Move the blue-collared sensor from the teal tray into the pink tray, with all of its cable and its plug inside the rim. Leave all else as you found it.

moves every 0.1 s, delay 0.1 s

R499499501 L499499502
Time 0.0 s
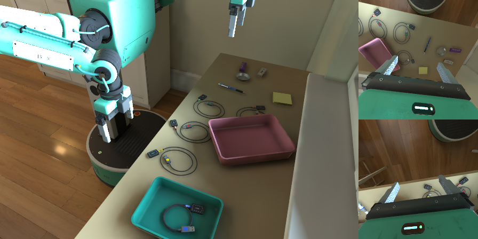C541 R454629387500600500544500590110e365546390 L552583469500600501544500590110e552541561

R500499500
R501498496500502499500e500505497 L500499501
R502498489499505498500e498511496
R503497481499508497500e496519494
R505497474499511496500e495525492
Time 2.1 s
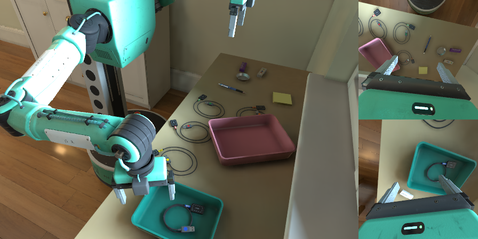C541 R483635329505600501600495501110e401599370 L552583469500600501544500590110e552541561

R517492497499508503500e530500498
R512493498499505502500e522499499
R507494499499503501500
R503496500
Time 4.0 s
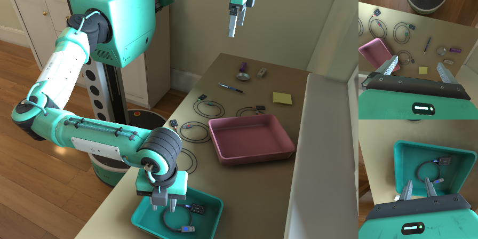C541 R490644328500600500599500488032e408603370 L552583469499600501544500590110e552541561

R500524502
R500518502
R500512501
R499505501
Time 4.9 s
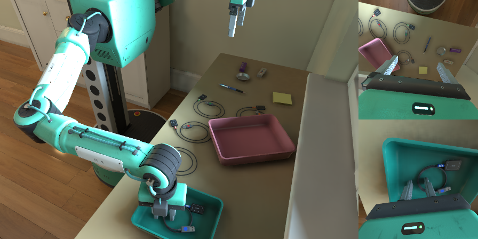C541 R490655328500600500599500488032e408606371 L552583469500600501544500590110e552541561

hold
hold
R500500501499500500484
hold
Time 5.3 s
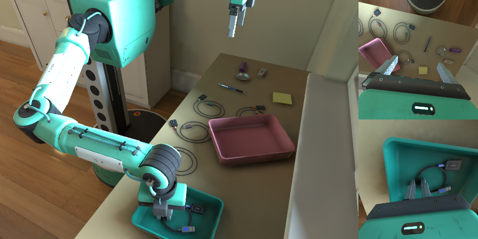C541 R490655328500600500599500488016e407606371 L552583469499600501544500590110e552541561

hold
hold
hold
hold
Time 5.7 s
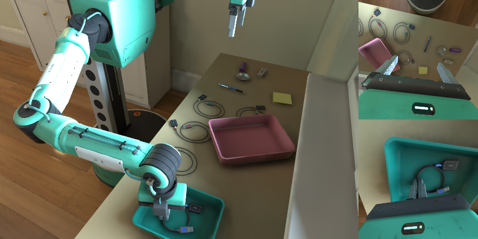C541 R490655328500600500599500488003e407606371 L552583469500600501544500590110e552541561

R500494501
R502486501
R504473500e509491498
R507463501
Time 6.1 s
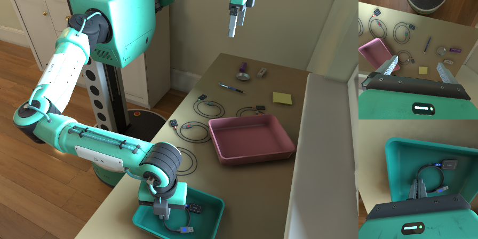C541 R491652328500600500599500488003e408604370 L552583469499600501544500590110e552541561

R510455500500501500500
R513452499
R513450499
R510451500
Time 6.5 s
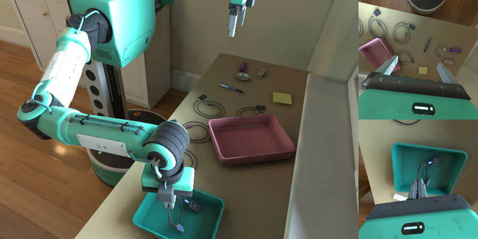C541 R495636327500600500599500487003e414601370 L552583469500600501544500590110e552541561

R506452501
R502456501
R500466501e510483500
R499477501e506486500
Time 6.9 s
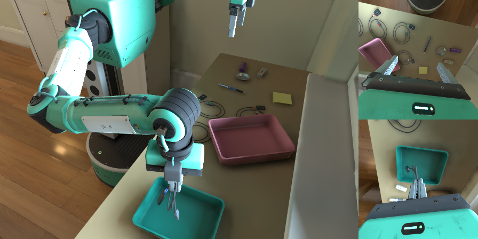C541 R498617327500600500599500487003e421594370 L552583469499600501544500590110e552541561

R499487501e505492500
Re504496500
hold
hold
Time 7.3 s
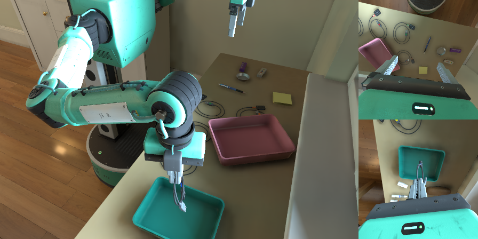C541 R498611327500600500599500487003e422590370 L552583469499600501544500590110e552541561

R500499502
hold
hold
hold
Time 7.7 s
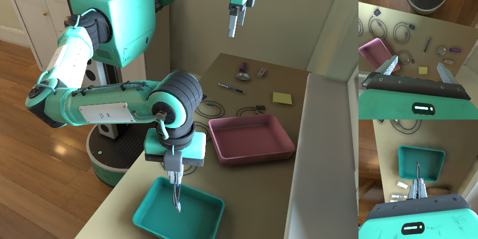C541 R498611327500600500599500487003e422590370 L552583469499600501544500590110e552541561

hold
hold
hold
hold
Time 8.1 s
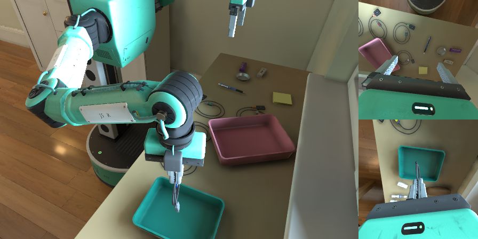C541 R498611327500600500599500487003e422590370 L552583469499600501544500590110e552541561

hold
R506498507
R513498514e509497501
R524499523e514494502
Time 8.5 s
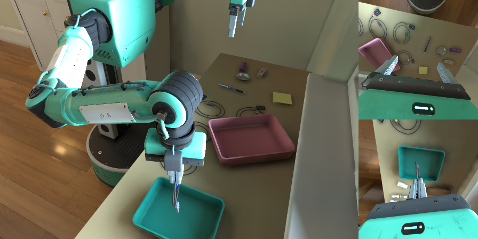C541 R499611328500600500599500487003e423590370 L552583469500600501544500590110e552541561

R532498529e523494503
R538498535e527493504
R540499537e529495506
R540499537e532497507
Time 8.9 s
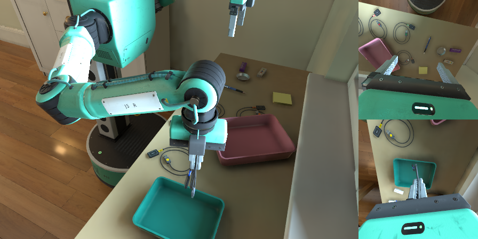C541 R513611340500600500599500487003e433587371 L552583469499600501544500590110e552541561

R540498537
R540498537e535495511 Le500501499
R540499537e534491512 Le500501497
R540498537e537493515
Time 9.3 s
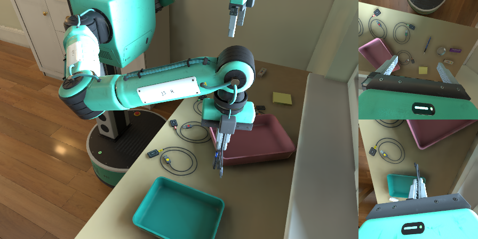C541 R528611353500600500599500487003e443586374 L552583469499600501544500590110e552541561

R540498537e537495517
R541499537 Le501502498
R541498537
R540500536e541497526
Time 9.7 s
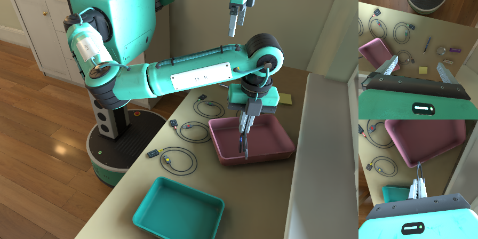C541 R548611370499600500599501487003e462584383 L552583469500600501544500590110e552541561

R540497536e540492528
R539499537e539495531
R538504536e538498533
R532517530e529504528
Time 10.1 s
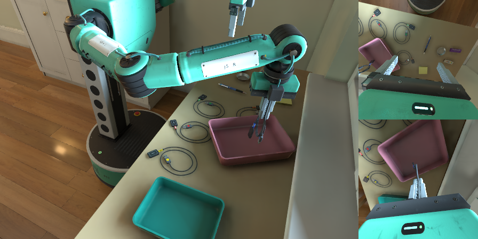C541 R565611384499600500599501487003e478581395 L552583469500600501544500590110e552541561

R522530522
R506535512500500499500
R491532506
R478522503
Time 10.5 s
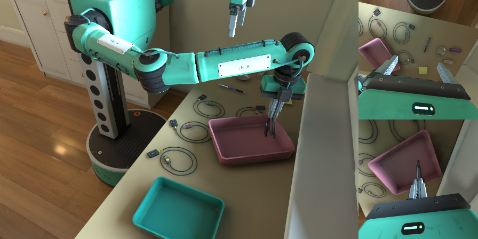C541 R573622392499600500599501487003e482585399 L552583469499600501544500590110e552541561

R470514504
R468512505
R469514505e473512481
R472518505
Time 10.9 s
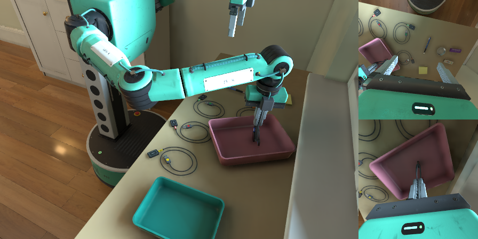C541 R562630393501600500599499487003e471593389 L552583469499600501544500590110e552541561

R474522504
R477525504
R480526503
R483528503
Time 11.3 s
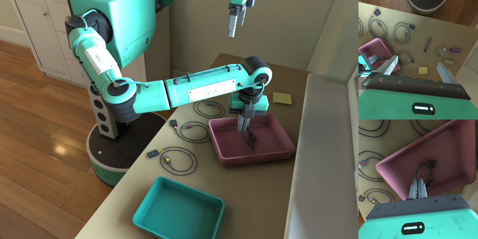C541 R552639394500600500599500487003e460599383 L552583469499600501544500590110e552541561

R486529503
R491526503
R494520502
R497511501
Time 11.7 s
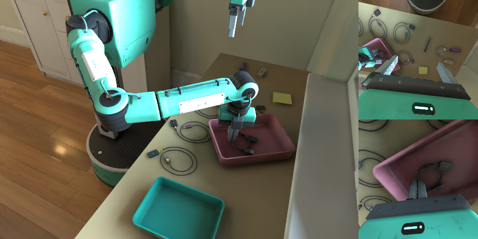C541 R546652395500600500599500487003e454606381 L552583469499600501544500590110e552541561

hold
hold
hold
hold
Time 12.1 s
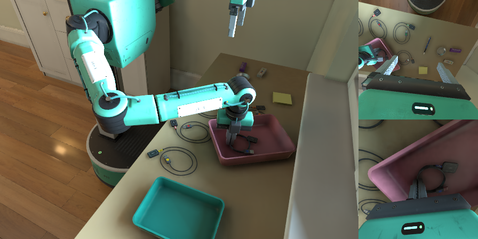C541 R546654395500600500599500487003e454607381 L552583469499600501544500590110e552541561

R500498502500499500528
hold
R499499501500500500500
R499499501
R499498501
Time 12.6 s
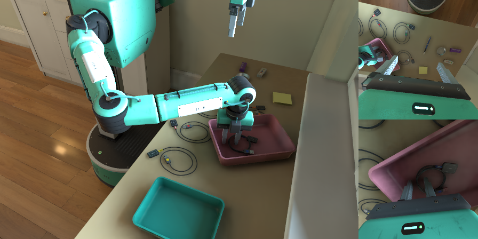C541 R546654395500600500599500487031e454607381 L552583469499600501544500590110e552541561

R500493501e502493500
R500486501e503492500
R499477501e503491500
R497470502e502488499
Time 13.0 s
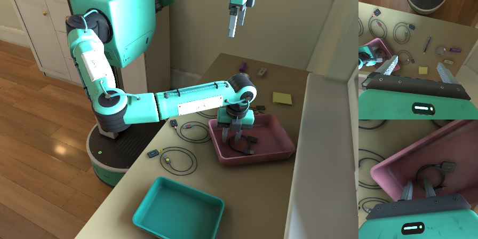C541 R546651395500600500599500487031e454604380 L552583469500600501544500590110e552541561

R495459504e501484498
R491455506e501484498
R488455507e498483497
R487460507
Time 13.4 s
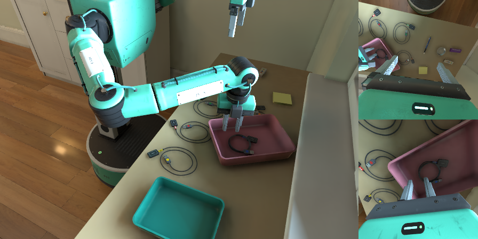C541 R544637396500600500599500487031e453599379 L552583469499600501544500590110e552541561

R489470507
R492479505e500489499
R496490503e499491499
hold
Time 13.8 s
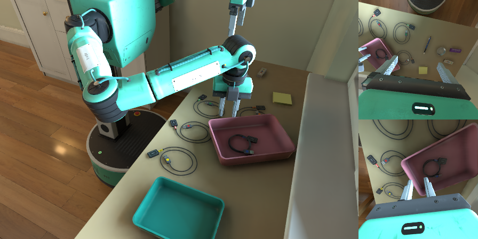C541 R539623399500600500599500487031e451592378 L552583469499600501544500590110e552541561

hold
hold
hold
hold
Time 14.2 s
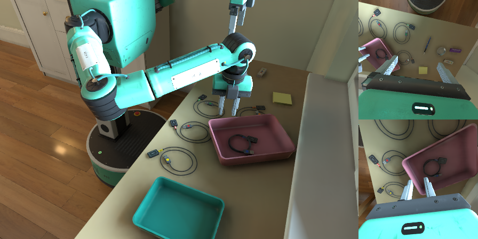C541 R539623399500600500599500487031e451591378 L552583469499600501544500590110e552541561

hold
hold
hold
hold
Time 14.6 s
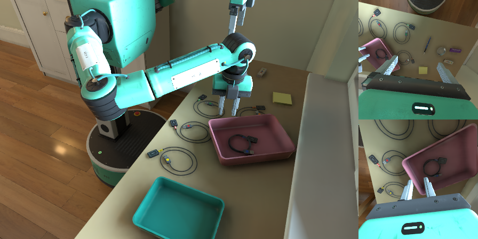C541 R539623399500600500599500487031e451591378 L552583469499600501544500590110e552541561

R499498502
done
